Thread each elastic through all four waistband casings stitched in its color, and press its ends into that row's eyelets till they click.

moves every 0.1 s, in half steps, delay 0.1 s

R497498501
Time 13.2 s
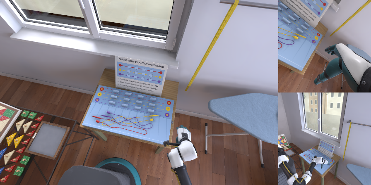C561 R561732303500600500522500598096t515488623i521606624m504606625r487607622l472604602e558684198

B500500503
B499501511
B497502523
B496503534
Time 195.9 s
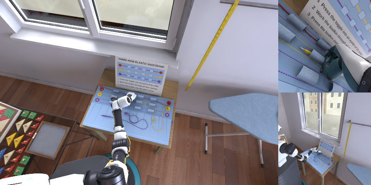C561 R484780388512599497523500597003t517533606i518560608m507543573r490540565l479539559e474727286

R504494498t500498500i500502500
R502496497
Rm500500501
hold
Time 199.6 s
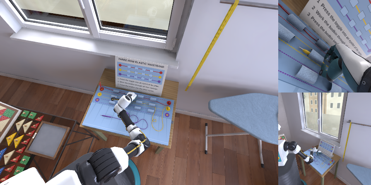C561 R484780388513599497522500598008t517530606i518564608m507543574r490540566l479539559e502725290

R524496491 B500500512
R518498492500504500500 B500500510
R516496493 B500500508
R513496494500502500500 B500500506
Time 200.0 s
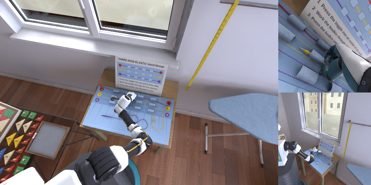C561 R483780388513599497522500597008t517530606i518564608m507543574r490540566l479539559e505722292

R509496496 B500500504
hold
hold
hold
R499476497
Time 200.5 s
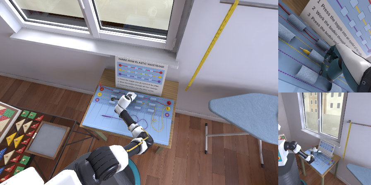C561 R484780388512599497522500598008t517530606i518564608m507543574r490540566l479539559e506721292

R494458499500502500500
R467460504501502503500
R435476509501500505500
R418494510501500505500
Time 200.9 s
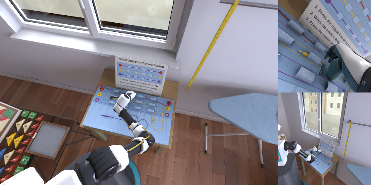C561 R481774389511599497523500597008t517530606i518564608m507543574r490540566l479539559e507720294

R422506511501500505500
R452524507
R486536501t500505500i500495500
R502532497
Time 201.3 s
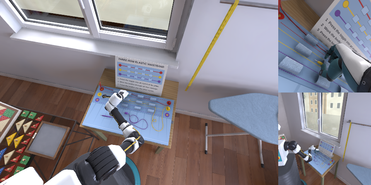C561 R466777391508600498523500597008t517530606i518564608m507543574r490540566l479539559e491728294

R502518497i500495500
Ri501496500
R499498497t500501500
Ri500499500
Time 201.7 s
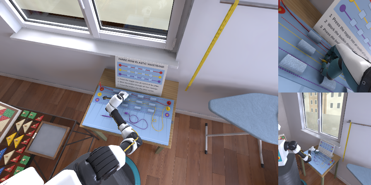C561 R466781391508600498523500597000t518535606i518558608m507543574r490540566l479539559e490728294

R498500499t500499499i500498499m500500499
R485498505t500501498i500496498m500500498r500501498l500500498
R470496513501500503500t501504497i501495497m500500497r500500497
R461496515m500500497r500500497l501500497
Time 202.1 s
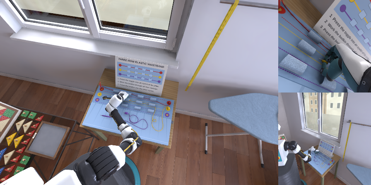C561 R465781392507600498523500597000t518535605i519556607m507543573r490540565l479539558e487729295

R465496512501500503500t501504499i501496499
R478494506t500501500i500499500m500500501r500500501l500500501
R493492500t499498500i499501500m500500502
R503492499t499496500i499504499
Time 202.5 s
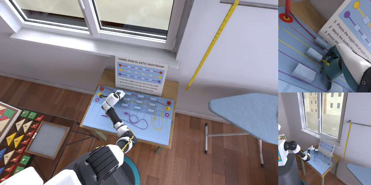C561 R459781394506600499523500597000t518535605i519556608m507543571r490540563l479539557e482729296

R511492497t500494502i500505500
R531494490499500497500t500497500i499506500r500500501
R550498485500500496500t500504501i500497501m499500502r500500502l500500501
R537500489t500505500
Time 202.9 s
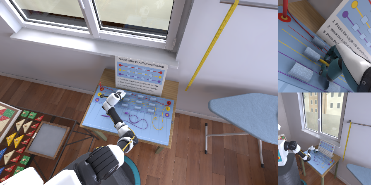C561 R462780394506600498523500597007t518530606i518561607m507543573r490540564l478539558e486729296

R515500495
R501500498t500503500m500501500
R496502500
R483500502t500498499
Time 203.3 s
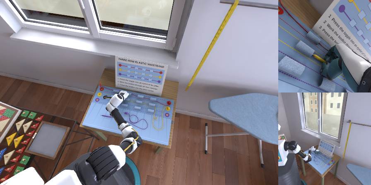C561 R467781392507600499523499597000t518535607i518557608m506543574r490540566l478539559e490728295

R469498505499500502500t500499498i501496498m500500499r500500499
R461498508500500504500t501502498i501494497m500500497r500500497l501501497
R461496508i501496498m500500498r500500498l501500498
R477494503t500501500i500501500m500500501r500500501l500499500
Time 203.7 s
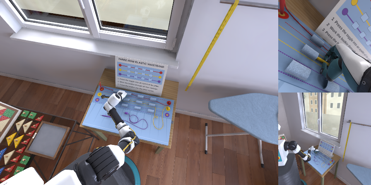C561 R462781393506600498523500597000t518534605i519555607m506543572r490540565l478539558e485729296

R491492499t499498501i499503501l500500502
R504492498t499496502i499505501l500500502
R512492495t500495501i499505500l500500501
R534494489499500497500t500498500i499506500m500500501
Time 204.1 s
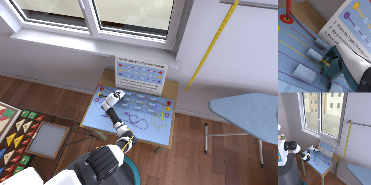C561 R459780394506600499523500597004t517532607i518559608m506543573r490540566l478539559e484729296

R549498487500500496500t500505500i500495500
R537502489t500505500i501495500
R515504495t500505500i501494500
R500498500i501494499
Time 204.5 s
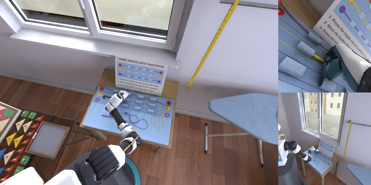C561 R467780392507600499523500597001t517534607i518558608m506543574r490540566l478539559e490728294

R498496499
R498498499t500502500i500496500
R496500500t500503499i500496499
R480498502499500502500t500499499i500499500
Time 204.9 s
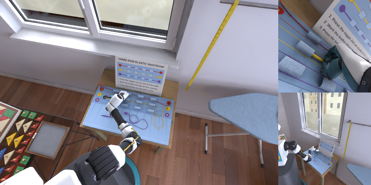C561 R467781392508600499523500597000t518537607i519552608m506543574r490540566l478539559e490728295

R459498507t500502498i501497498m500500499r500500499
R448498509501500503500t500505497i501494497m500500497r500500497l501501498
R451496509502500504500i501495498m500500498r500500498
R469494505t500502499i500500499l501500499
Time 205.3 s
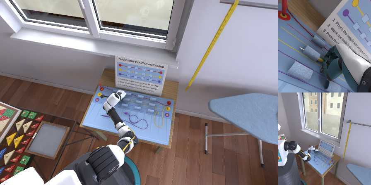C561 R459781394506600499523500597000t517537606i519551607m506543572r490540564l479539558e481729296

R490494501t500497501i499508500m500500501r500500501l500499501
R501492498t500494501i498512500m500500502r500500502l500500502
R504492498t500493502i498511501m500500502l500500502
R504494498t500496500
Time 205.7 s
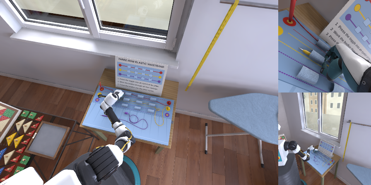C561 R456780395505600499523500597004t517533607i518560607m506543573r490540565l479539559e480729296

R504494498i500502500
hold
R502496497
hold
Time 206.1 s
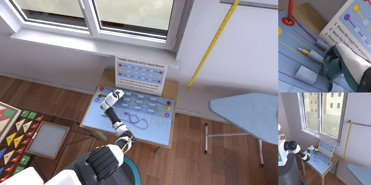C561 R457780395505600499523500597008t517531607i518564608m506543574r490540566l479539560e481729296

hold
R499476497
R494458499
R465460505501500503500
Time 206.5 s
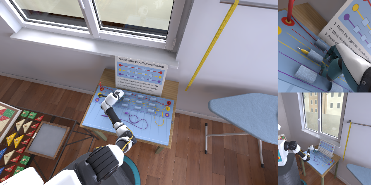C561 R457778394505600499523500597008t517531607i518564608m506543574r490540566l479539560e482729296

R434476510500500504500
R415492511501500505500
R420506511501500505500
R450524506
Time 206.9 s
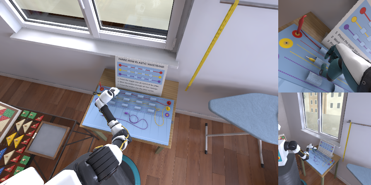C561 R446773396502600500523500597008t517531607i518564608m506543574r490540566l479539560e472729299

R487536499t500505500i500495500
R502532497
R504518498i500495500
Ri501495500
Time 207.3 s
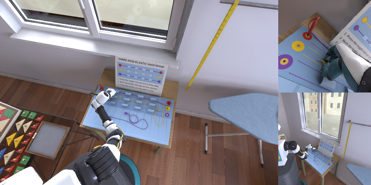C561 R439780397501600500523500597003t517534607i518560608m506543574r490540566l479539560e465730299

R499496497t500496500i501495500
R499496497t500497500i500499500
R496500500t500501498i500499498l500500499
R473498507t500504498i500498498m500500497r500500497l500500497
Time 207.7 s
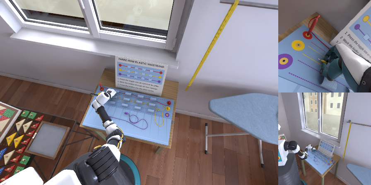C561 R439781398501600500523500597002t518533607i519556608m506543574r490540566l479539560e465729299

R445496515501498503500t500503499l501500497
R421496512501488505500m500500497r500500497
R412496505503478506500t500502499i500497499m500500497r500500497l501501498
R421496493502470508500t500503499m500500497l500500498
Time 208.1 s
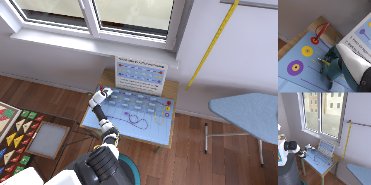C561 R429781400499600500519500598000t517535606i519556607m506543571r490540563l479539557e457728302

R439496486501468510500m500500497r500501497l500500498
R453496482499472509500t501503499i501496499m500500497l500500498
R462496482501476505500i501497499
R477494491501486503500t500501500i500499500m500500501r500500501l500500501
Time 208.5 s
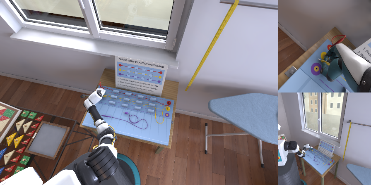C561 R415781398493600499498500600000t517535606i519555607m507543567r490541560l479540554e452727301

R493494496t500499500i500502500m500500502
R503492499499500506500t499496501i499504499r500499501
R508492498499500513500t500494501i499505499
R514492499499500522500i499507500m500500503r500500502l500500502
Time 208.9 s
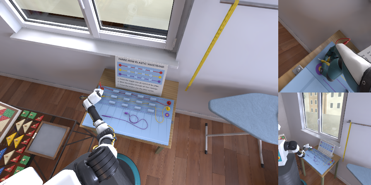C561 R412780397489599499491500600004t517532607i519558607m507543568r490540561l478540555e454728300

R522494499498500531500t500498500m500501503r500500502l501499502
R527496502497500533500t500500499m500501503r500500502l501500503
R530498501496500535500m500500504r500500502l500500502
R530496501498500536500i500501500r500500502l500500502
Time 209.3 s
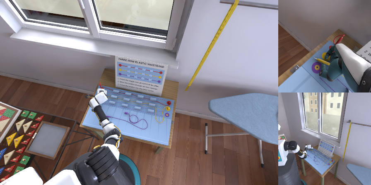C561 R415780397470595497491500600010t517529607i518564607m507544571r490540563l479539557e463729300

R528496500498500531500r500500502
R517496498498500520500r500500502
hold
hold
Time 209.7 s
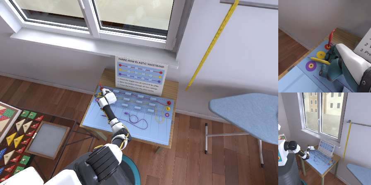C561 R420779398450587496491500600010t517529606i518565608m507544574r491540565l479539559e475728300

hold
R500502500500494500500t500505500i500495500
R499504502500488500500
R498502503500490500500i500495500
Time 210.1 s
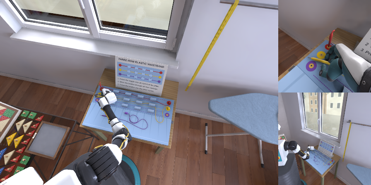C561 R420780398450587494488500599007t517531606i518562608m507544574r491540566l479539559e475728302

R500500500t500502500i500495500
Ri500495500
R500496496t500502500i501495500
R499498497t500503500i500499500
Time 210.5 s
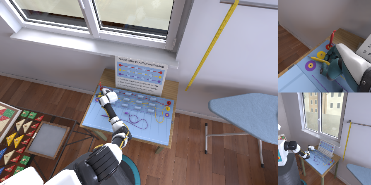C561 R420781398451587492485500599001t517534606i518557608m507544574r491540566l479539559e475727303

Rt500501499i500498499
R499496497t501506496i501493495m500500497r500501498l500501498
R499492497t501511494i502488493r500500497l501500497
R498486496502500497500t502512494i503488493m500500497l501500497
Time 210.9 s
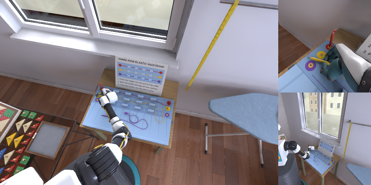C561 R420781398451587492485501599000t518535606i519555607m507544572r491541565l479539558e475727302

R496482495503500490500t501511494m500500497r499500497l501500498
R495476493505496484500t501507497i499492496m500500497r499500497l500500498
R491466492506492478500t501506497i501494497m500500497r500500497l500500498
R488460493509488473500m500500497r500501497l500500498
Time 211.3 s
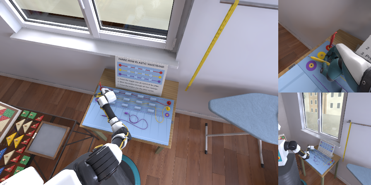C561 R420778398457590493484500599000t518536606i519555608m507544569r490540561l479539555e474728302

R487456495511486469500m500500497r500501497l500501498
R488456497511482469500m500500497l500501498
R486456501512478472500m500500497r500501498l500501498
R487460502512478472500m500501498
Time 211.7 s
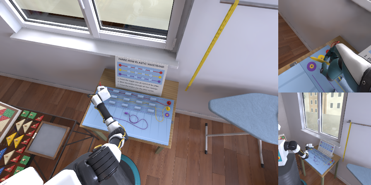C561 R418769397480598497471497596000t518536606i519555608m507544565r490541558l478540552e467728302

R487458502513478470500l500501499
R487458499513478470500m500501499r500501499l500501499
R487458499512476472500
R486460501512476472500
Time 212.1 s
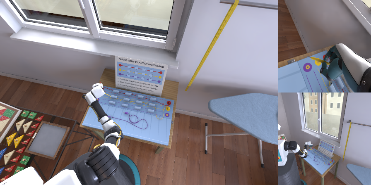C561 R416761398501600505455496589000t518536606i519555608m507545563r490542556l478541551e459727304

R487460502513478473500
R488460505515476474500
R492464507516476477500
R493464512519474479500
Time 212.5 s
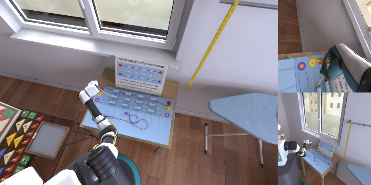C561 R414754400517597515441498581000t518536606i519555608m507545563r490542556l478542551e454726304

R495468516520474481500
R496468519519472483500
R496468519521472484500
R498468520522472485500
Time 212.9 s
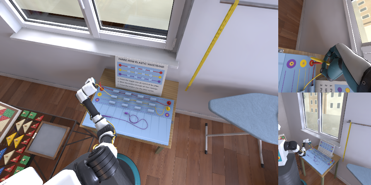C561 R413747404526591532426498567000t518536606i519555608m507545563r490542556l478542551e452725305

R499470518521472484500i502493496r499501500
R499472518521472484500i501494496
R500480516521472487500t501505497
R504498509521472487500t501507497i501493496
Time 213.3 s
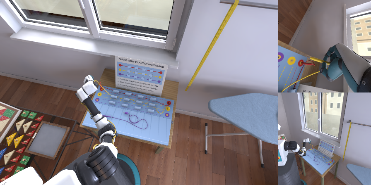C561 R413740410527579554412498547000t518536606i519555608m507545563r490543556l478542551e455725306

R505514503523472488500t500506497
R506534494524472491500t501508496i502492495
R507550488525472493500t501507497i501493496r500500499
R507560483526470494500t501506497
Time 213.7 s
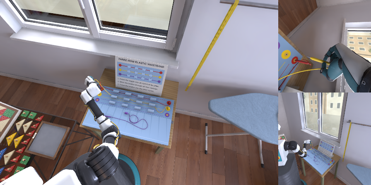C561 R414744412522568570405499530000t518535606i519555608m507545563r490543556l478542551e460727303

R504560481526472494500i500494496
R500552479523476497500
R498544480520478498500
R497530485514484499500
